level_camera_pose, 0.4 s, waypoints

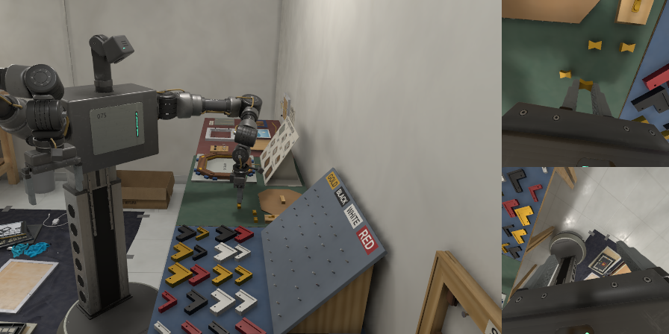R -484 472 950, 0 100 0, -67 0 -75, 110. L -12 773 1575, 0 100 0, -9 0 -100, 23. Base. Camera 1643, 2 37 93, 100 -5 0
R379618488500600500433500425110 L497693644500600500491500400023 B500500500

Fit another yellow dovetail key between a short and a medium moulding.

L483693678500600500541500409019
